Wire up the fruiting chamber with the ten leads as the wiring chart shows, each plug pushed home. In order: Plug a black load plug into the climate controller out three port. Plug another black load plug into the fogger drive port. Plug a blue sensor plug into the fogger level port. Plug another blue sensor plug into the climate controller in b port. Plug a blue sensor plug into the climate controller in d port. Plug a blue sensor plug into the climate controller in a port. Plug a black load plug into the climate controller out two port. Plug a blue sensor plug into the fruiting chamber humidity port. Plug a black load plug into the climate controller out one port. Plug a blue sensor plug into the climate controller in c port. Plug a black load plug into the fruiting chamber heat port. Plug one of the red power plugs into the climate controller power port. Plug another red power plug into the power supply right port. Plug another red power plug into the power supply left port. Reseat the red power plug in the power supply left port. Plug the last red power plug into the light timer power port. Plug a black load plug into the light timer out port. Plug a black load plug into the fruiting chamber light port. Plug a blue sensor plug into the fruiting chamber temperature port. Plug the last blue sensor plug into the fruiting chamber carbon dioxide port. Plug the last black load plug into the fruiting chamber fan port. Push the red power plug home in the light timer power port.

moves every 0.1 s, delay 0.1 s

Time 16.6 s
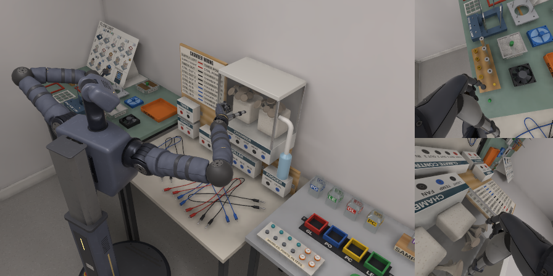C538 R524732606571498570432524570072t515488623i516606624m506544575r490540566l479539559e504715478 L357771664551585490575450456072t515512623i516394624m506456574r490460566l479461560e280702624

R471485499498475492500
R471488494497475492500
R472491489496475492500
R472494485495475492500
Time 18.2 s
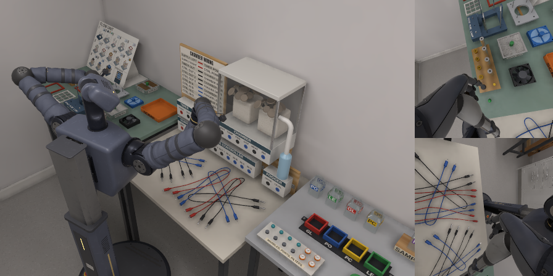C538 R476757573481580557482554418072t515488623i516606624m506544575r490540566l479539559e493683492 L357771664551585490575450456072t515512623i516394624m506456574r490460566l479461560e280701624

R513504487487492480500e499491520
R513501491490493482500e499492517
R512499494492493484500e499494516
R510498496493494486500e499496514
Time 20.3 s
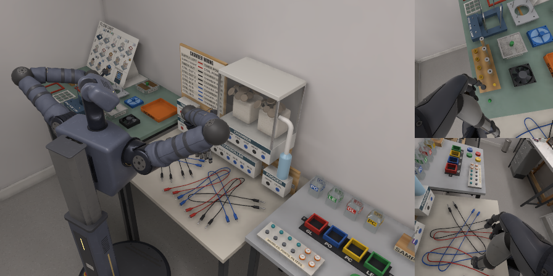C538 R495769563515593534533528410045t515505622i515586621m506544575r490540566l479539559e503691501 L356771664552585490574450456072t515512623i516394624m506456574r490460566l479461560e280701624

R535548487502486500500t501512489i501490493e511550467
R534547487502486500500t501512495i501490499e504548467
R534547488502489499500i501489500e501543472
R534548489501492499500t501510499i500495500
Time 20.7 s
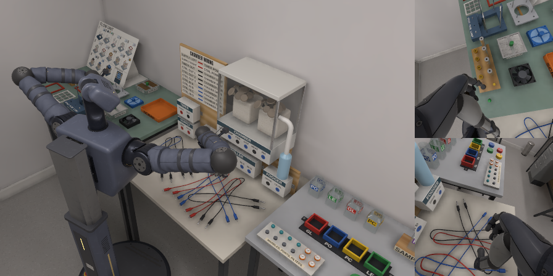C538 R510789558506592539550531419023t516520607i517572608m506544575r490540566l479539559e508713486 L357771664551585490575450456072t515512623i516394624m506456574r490460566l479461560e280702624

R531541493499498497500t501504500i500499500
R525529497498506496500t500503498i501493497m500500498r500501498l500501499
R521520499498511495500t500497500i500497500m500500499r500501500l500500501e499576491
R519518498498513495500t500501500l500500501e494579495
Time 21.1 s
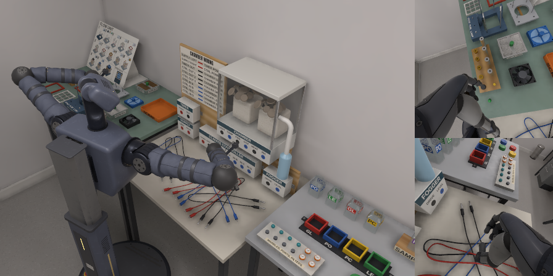C538 R523806555507592539554530421012t517528606i517566608m506544574r490540566l479539559e509728482 L357771664551585490575450456072t515512623i516394624m506456574r490460566l479461560e280701624

R519519499497516494500t501505499i501496499r500499500l501500500e492574508
R522521504495523492500t502515494i503486493m500500498r500500497l500500498e495566526
R522521508493527492500t501501500i500501500m500500501r500499500l501500500e500551539
R519516509492526493500t500497502r500500501l500500501e505528541
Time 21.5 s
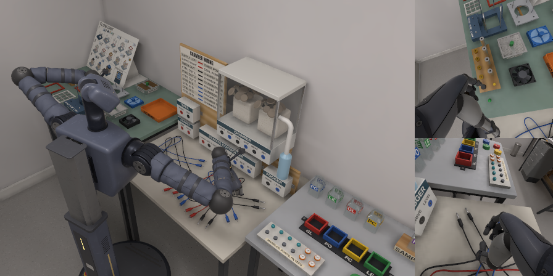C538 R532815554524592531534522408003t518533605i519558605m506544573r490540565l479539559e506760485 L357771664551585490575450456072t515512623i516394624m506456574r490460566l479461560e280701624

R515512508493523494500e511504539
R514510507493522495500e515488538
R515510505492522496500e515482540
R515509505493521496500e511485539
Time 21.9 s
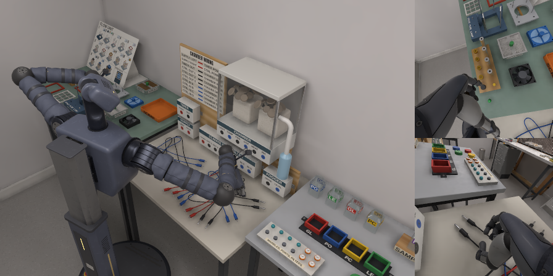C538 R540821557539592508500509400008t518531606i518563607m506544574r490540566l479539560e510765503 L357771664551585490575450456072t515512623i516394624m506456574r490460566l479461560e280701624

R512507505494518497500e506491532
R508505503496512498500e503496524
R504502501498506499500e501498511
Re500500503
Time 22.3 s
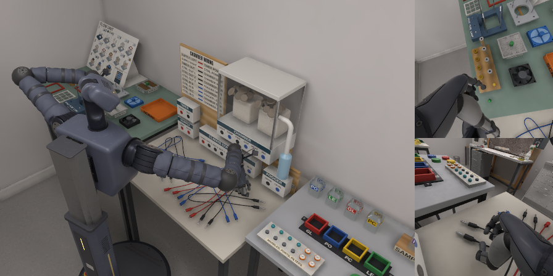C538 R546824558543589489474501403009t518530606i518564608m506544574r490540566l479539560e514761517 L357771665551585490575450456072t515512623i516394624m506456574r490460566l479461560e280701624

hold
hold
R506506497e501497500
R512512494500500501500e502495503
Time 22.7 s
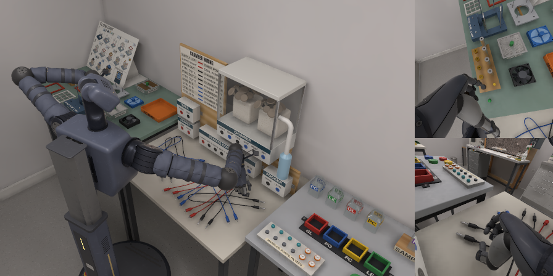C538 R546824558543589488472500404009t518530606i518564608m506544574r490540566l479539560e514761518 L357771664551585490575450456072t515512623i516394624m506456574r490460566l479461560e280701624

R515516493
R515518494
R510518495500501500500
R505516497
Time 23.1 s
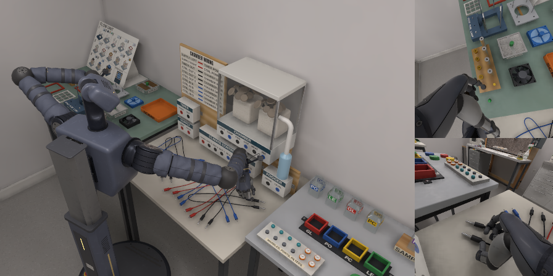C538 R552831556542590488472500404009t518530606i518564608m506544574r490540566l479539560e514760519 L357771664551585490575450456072t515512623i516394624m506456574r490460566l479461560e280701624

R502513499
R501509500
R500504500
hold
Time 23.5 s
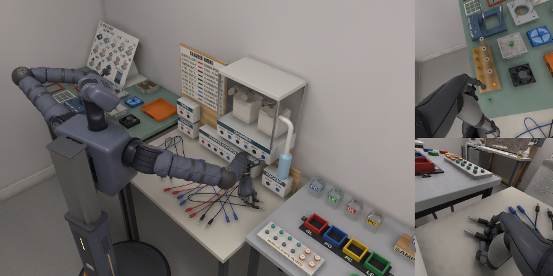C538 R553836555542590487471500404008t518530606i518564607m506544574r490540566l479539560e513763521 L357771664551585490575450456072t515512623i516394624m506456574r490460566l479461560e280701624

hold
Rt499505501i500496501
hold
Rt499504500
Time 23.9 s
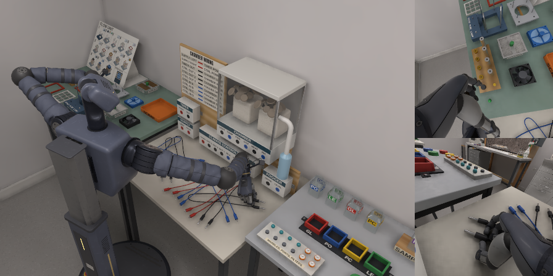C538 R553836555543590487471500404008t518531606i518563607m506544574r490540566l479539560e513763521 L356771664551585490574450456072t515512623i516394624m506456574r490460566l479461560e280701624

Rt499502500i500495500
Rt500503498i501495498m500500499r500500499l500500499
Rt501514492i503486492m500500497r500500497l500500498
Rt503523484i505479484l501500497
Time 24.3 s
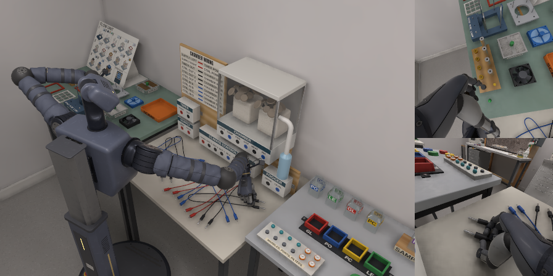C538 R553836555542590487471500404002t518534606i519559607m506544574r490540566l479539559e513763521 L356771664551585490574450456072t515512623i516394624m506456574r490460566l479461560e280701624

Rt503525483i504477483m500500497r500500497
Rt503525483i504476482m500500497r500500497l501501497
Ri505476484m500500497r500500497
Rm500500497r500500497l500500498
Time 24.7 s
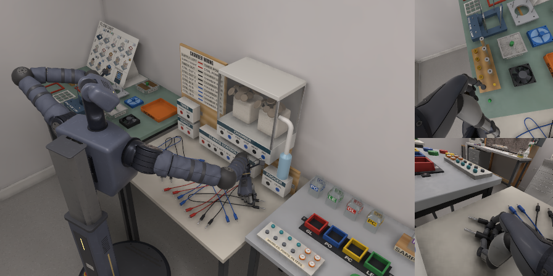C538 R553837555542590487471500404000t518536605i519558606m506544570r490540562l479540556e513763521 L357771664551585490575450456072t515512623i516394624m506456574r490460566l479461560e280701624

Rm500500497r500500497l500500498
hold
R500497500m500500497r500501497l500501498
R499488500
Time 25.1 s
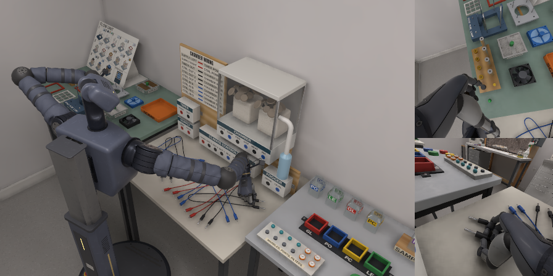C538 R553836555542590487471500404000t518537605i518558607m506544566r490540559l479540553e513763521 L357771664551585490575450456072t515512623i516394624m506456574r490460566l479461560e280701624

R497476504500498500500t503523484i505477484m500500497l500501498
R492466510500495500500t502519488i504480487m500501497r500501498l500501498
R484464518500491500500t502515491i504484490r500501498
R477469526500487500500t501511494i502487493m500501498l500501498e504484503
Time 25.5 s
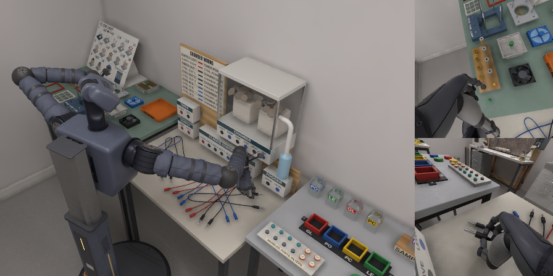C538 R551825558543590490476500403000t518537605i519558607m506544563r490541556l478541551e514759519 L357771664551585490575450456072t515512623i516394624m506456574r490460566l479461560e280701624

R471479533500483501500t502513492i503485492m500501499r499502499l500501499e505480514
R467488536500482501500t502516490i503483490m500501500e504480521
R465494538500481501500t503520487i500481487m500500501l500500501e501485527
R465498538500481501500t504522485i504479485r500501501e499485531
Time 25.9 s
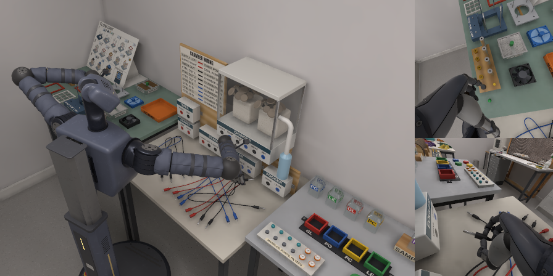C538 R540818571543590499498500400001t518536606i519558607m506545561r490543555l478542550e516751524 L357771664551585490575450456072t515512623i516394624m506456574r490460566l479461560e280702624

R465500537500481501500t504522486i505480486e498481533
R465500537500480501500t503519488i504482488e496480535
R465499537500480501500e493482536
R465499537500481501500t503522486i505480486e490489536
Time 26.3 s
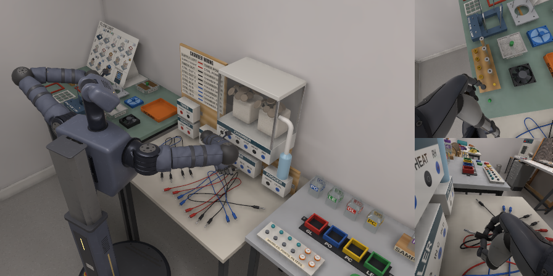C538 R523817590540591513531500405001t518536605i518558607m506545562r490544556l478542551e515744538 L357771664551585490575450456072t515512623i516394624m506456574r490460566l479461560e280702624

R466501537500481501500t504524483i506478483e488497534
R467503538500481501500t503521487i504480487r500500499e487500532
R472505538500482501500t503517490i504484490m500501498r500501498l500501499e486503530
R478509538500484501500t502512493i502487493
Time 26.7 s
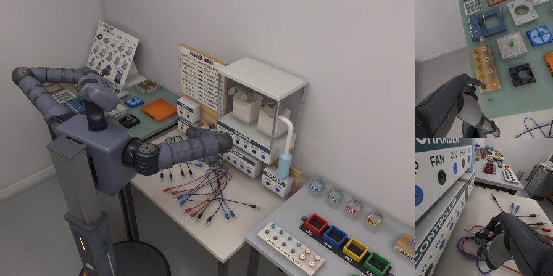C538 R508818607534591524557500418000t518536605i519558607m506545562r490544556l478542551e510741553 L357771664551585490575450456072t515512623i516394624m506456574r490460566l479461560e280701624

R485514534500487501500t502511494i502489494m500500499r500500499l501500499
R494517528500492500500m500499501r500499500l501499500
R500515521500496500500t503514492i499486491r500499501l501499501
R502512514t503512494i502489494
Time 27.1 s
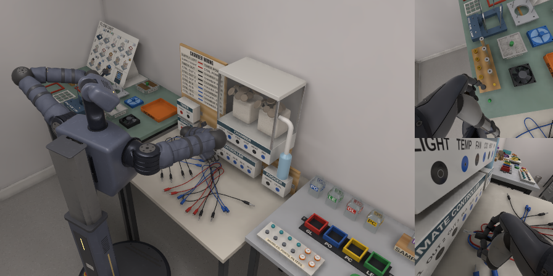C538 R503824621529591528569500428001t518535605i518558607m506545561r490543555l478542550e504744564 L357771664551585490575450456072t515512623i516394624m506456574r490460566l479461560e280701624

R502508508m500500501
hold
Rt502512494
hold
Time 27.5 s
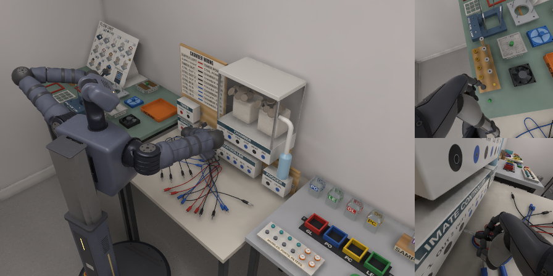C538 R503827623529591528570500428001t519535605i519558607m506545562r490543556l478542551e501747567 L357771664551585490575450456072t515512623i516394624m506456574r490460566l479461560e280701624

hold
R503499500499501501500
R505499501498503502500
R505499502498503502500
R503500503
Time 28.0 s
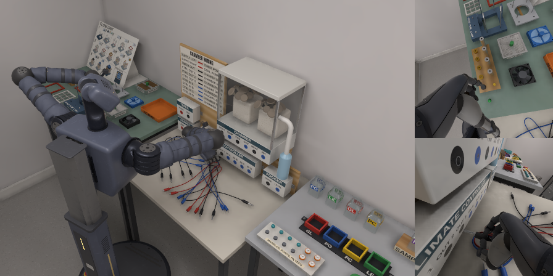C538 R504827623528592527569500428002t519535605i519558607m506545562r490543556l478542551e501747567 L357771664551585490575450456072t515512623i516394624m506456574r490460566l479461560e280701624

R503500503
R503500503
R504499503
R505499504
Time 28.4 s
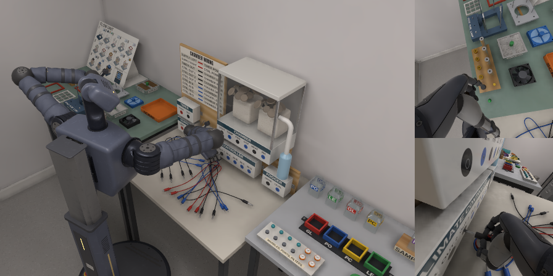C538 R506827625527593525567500426002t519535605i519558607m506545562r490543556l478542551e501747567 L357771664551585490575450456072t515512623i516394624m506456574r490460566l479461560e280701624

hold
hold
hold
R502500503
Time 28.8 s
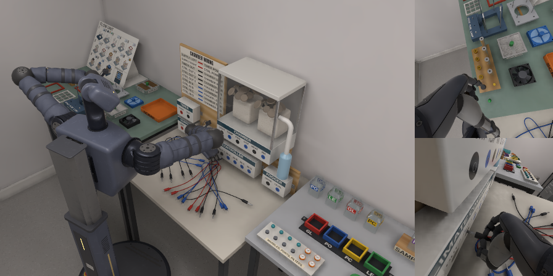C538 R507827626527593525567500426002t519535605i519558607m506545562r490543556l478542551e501747567 L357771664551585490575450456072t515512623i516394624m506456574r490460566l479461560e280701624

R505500505500499499500
R506500506t502513493i503487492
R507500507500499500500t503516492i504485491
R508500507t503518489i504482488
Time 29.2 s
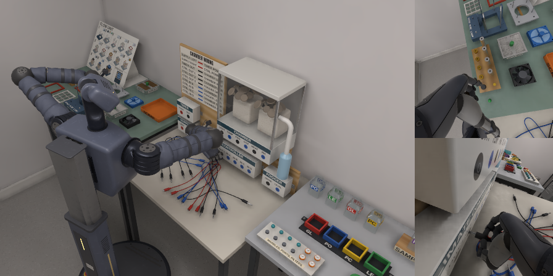C538 R508827627528593525568500427001t518535605i518558607m506545562r490543556l478542551e500747568 L357771664551585490575450456072t515512623i516394624m506456574r490460566l479461560e280701624

R508500507500499500500t504521487i505480486
R508499508t504523485i505478484
R510499510501499500500t505525483i506477482
R511499510501499500500
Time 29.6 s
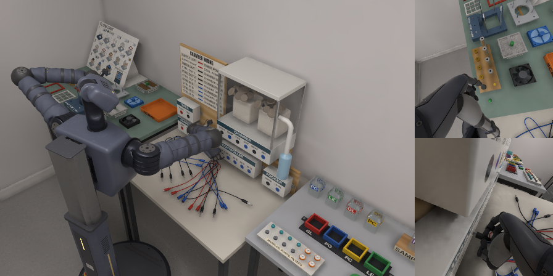C538 R510827628527593525569500427001t517536605i519558607m506545562r490543556l478542551e500747569 L356771664552585490574450456072t515512623i516394624m506456574r490460566l479461560e280701624

R510499509
R508498507t504525483
hold
hold
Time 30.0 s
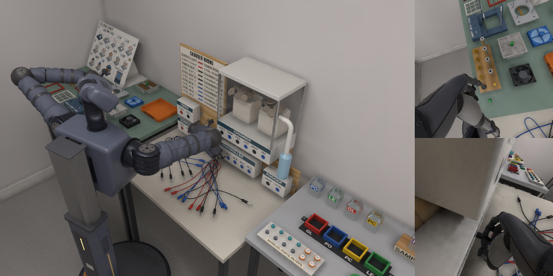C538 R511827630527593526569500428000t517536605i518558607m506545562r490543556l478542551e499747569 L356771664552585490574450456072t515512623i516394624m506456574r490460566l479461560e280701624

hold
R503499503t504519488i504481487
R500500500t501507497i501492497
R500500499t500499500i500500501
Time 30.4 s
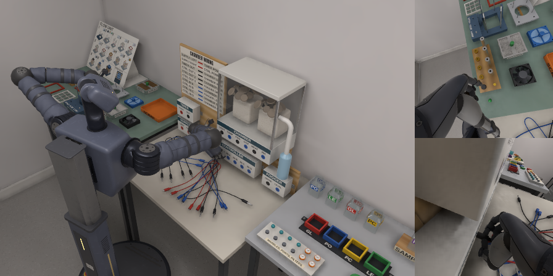C538 R512827630527593526569500428000t516537605i518558607m506545562r490543556l478542551e499747569 L356771664552585490574450456072t515512623i516394624m506456574r490460566l479461560e280701624

R499499499t500498500i500502500
R497494496t500497500i500503499
R494488489499502500500t500497499i500502499
R490486477500506500500i500502500m500500501
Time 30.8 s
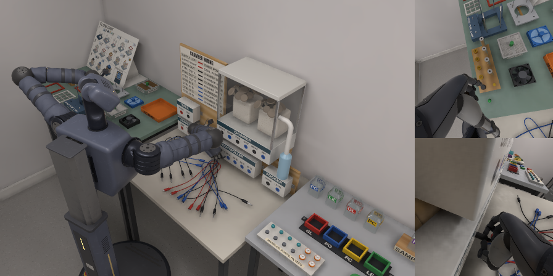C538 R511827630527592527569500428004t516534605i518561608m506545562r490543556l478542551e500746568 L357771664551585490575450456072t515512623i516394624m506456574r490460566l479461560e280701624

R489488464500511500500t501498501m500499505r500499502l500499501
R497492453500520499500i500502500m500499506r500498506l501498505
R507496447501528499500t501499501i499501500m500500506r500498505l501497505e514495478
R517500447501532499500t501499501m500500506r500498504l501499506e514493476
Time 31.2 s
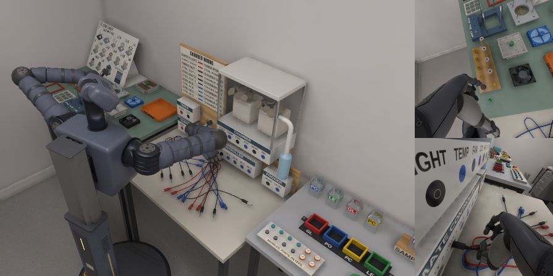C538 R508821615532592522556500417008t517531605i518563607m506544567r490542558l478541552e505744561 L356771664551585490575450456072t515512623i516394624m506456574r490460566l479461560e280701624

R523500449500534499500m500500505r500498503e514497472
R527500451500535499500m500499504r500499503l500500503e513500471
R528501452499535498500m500500502e511494473
R528501452499534498500r500500502l500500501e510494473
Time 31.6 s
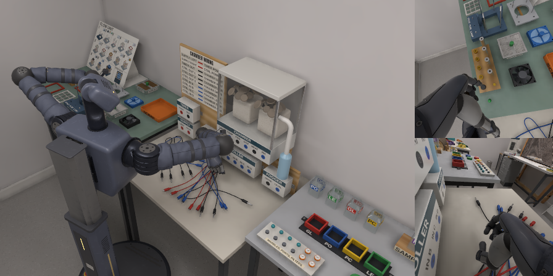C538 R517821592541591504509501400009t518530606i518564607m506544573r490539563l479539558e511742549 L357771664551585490575450456072t515512623i516394624m506456574r490460566l479461560e280701624

R528502454500533498500m500500501l500500501
R525505456499531499500
R522507459499528499500r500501501
R516508468499522499500
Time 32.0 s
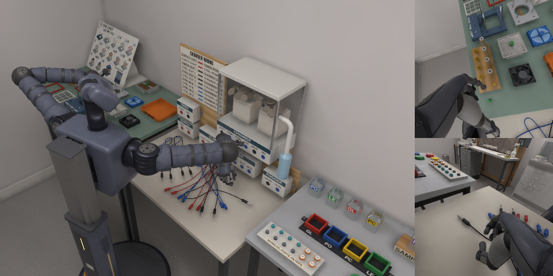C538 R527821573541590486466501406009t518530606i518564607m506543574r490539565l478539559e515742537 L357771664551585490575450456072t515512623i516394624m506456574r490460566l479461560e280701624

R510507477500515499500
R505504489500507500500
R502501496500502500500
R500500500
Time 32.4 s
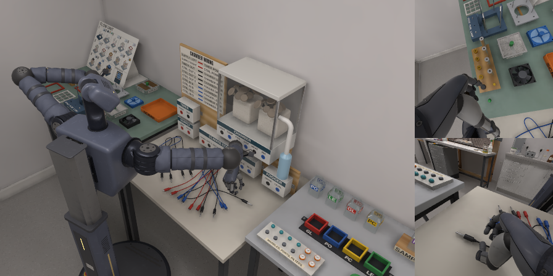C538 R534825560535590473440500420009t518530606i518564607m506543574r490540566l478539560e516743530 L357771664551585490575450456072t515512623i516394624m506456574r490460566l479461560e280701624

hold
R500501500
R505505496500501500500
R510511491
R513515489500501500500
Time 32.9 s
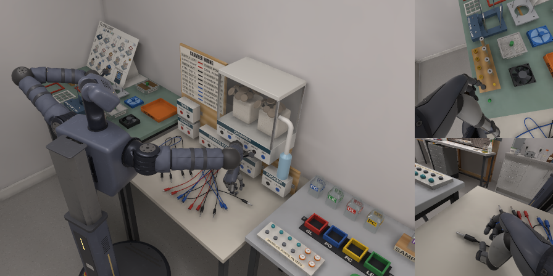C538 R534826559535590473439500421009t518530606i518564607m506543574r490540566l478539560e516744530 L357771664551585490575450456072t515512623i516394624m506456574r490460566l479461560e280701624

R513518489500501500500
R509518492500501500500
R505516496
R502512499
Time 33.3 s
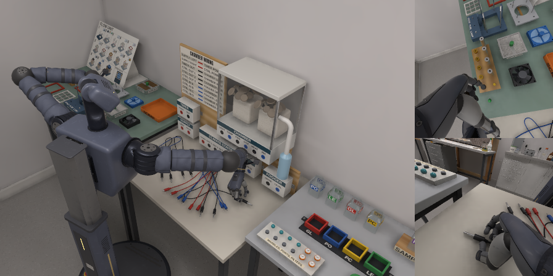C538 R539833555535590472438500422009t518530606i518564607m506543574r490540566l478539560e516747530 L357771664551585490575450456072t515512623i516394624m506456574r490460566l479461560e280701624

R501509500
R500505500
R500503499500500500500i500500501
Rt499505500i500496501
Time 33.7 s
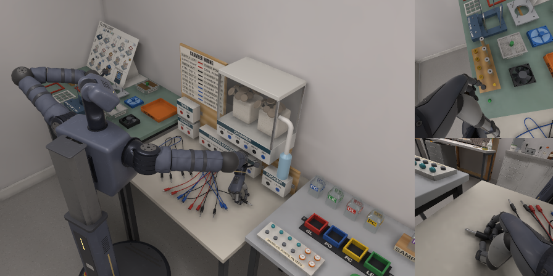C538 R540836555535589472438500422008t518530606i518563607m506543574r490540566l478539560e515749531 L356771664551585490574450456072t515512623i516394624m506456574r490460566l479461560e280701624

hold
Ri500496501
R501503500i500496501
Rt501507496i502491496m500500499r500500499l501500499
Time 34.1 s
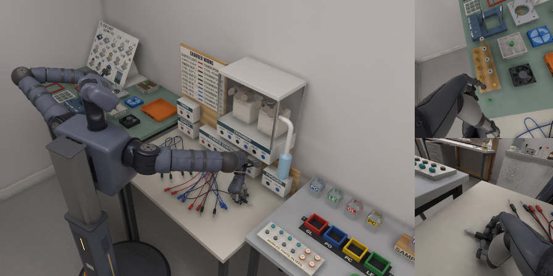C538 R540836554535589472438500422003t518534606i518561607m506543574r490540566l478539560e515749531 L356771664551585490574450456072t515512623i516394624m506456574r490460566l479461560e280701624

Rt502517489i504483488m500500497r500500497l501500497
Rt504525482i506477482
Rt503524484i505478484m500500497r500500497
Rt503525484i505477484m500500497r500500497l501500498
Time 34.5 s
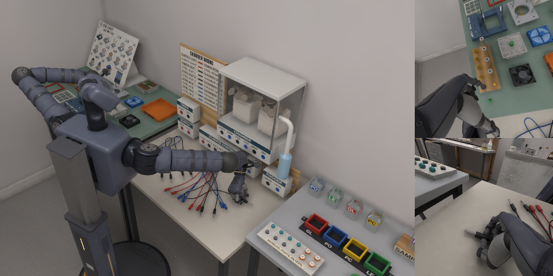C538 R540837554535589472438500422000t518536604i519558606m507543572r490540563l479539557e515750532 L357771664551585490575450456072t515512623i516394624m506456574r490460566l479461560e280701624

Rm500500497l501500498
Rm500500497r500500497l500500498
Rm500500497r500500497l500500498
hold
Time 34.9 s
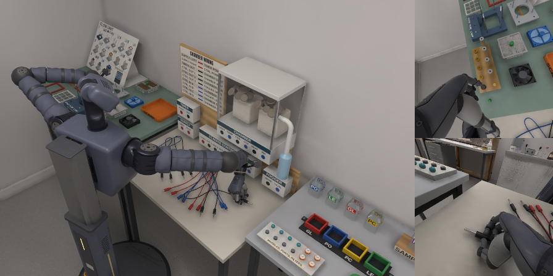C538 R540837555535589472438500422000t518537605i519559606m507543568r491540560l479539555e515750532 L356771664551585490574450456072t515512623i516394624m506456574r490460566l479461560e280701624

Ri505476483m500500497r499501498l500501498
hold
hold
R501493500501498499500m500501498r500501499l500501499
R502484501502495499500
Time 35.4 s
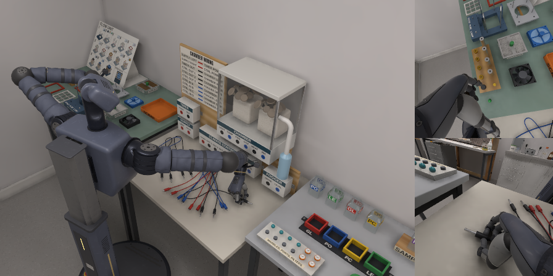C538 R540837555535589472438500422000t518537605i519559606m507543565r490541558l479540552e515750532 L356771664551585490575450456072t515512623i516394624m506456574r490460566l479461560e280701624

R505480502504487498500t503523484i505477484r500501499l500501499
R507481502506479497500t503519487i504480487m500501498r500501498l500501498
R508486503508474497500t502515491i503484490m500501498
R510490504509472497500t501511494i502488493r500501498e502485472
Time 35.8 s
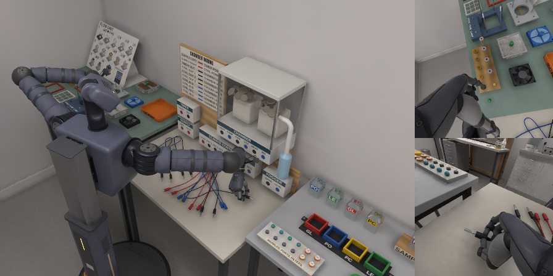C538 R542830556540590481450505414000t518537605i519558607m507544563r490541557l478541552e517744524 L357771664551585490575450456072t515512623i516394624m506456574r490460566l479461560e280701624

R511493504510471498500t501510494i502488494r500502499e500488468
R511495503510470499500m500500501e499491466
R511496503510470500500t502513493i503487493r499501501
R511495504510471501500t501511494i502489494l500500501
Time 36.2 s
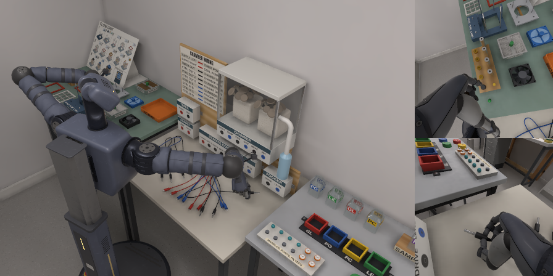C538 R547826559544588517495521402001t518536605i518558607m507545561r490543555l478542550e517738511 L357771664551585490575450456072t515512623i516394624m506456574r490460566l479461560e280701624

R512494504509471503500
R513496504509471504500
R514498504508473504500t502513493i503488493
R514499504507475504500t502516491i503485491
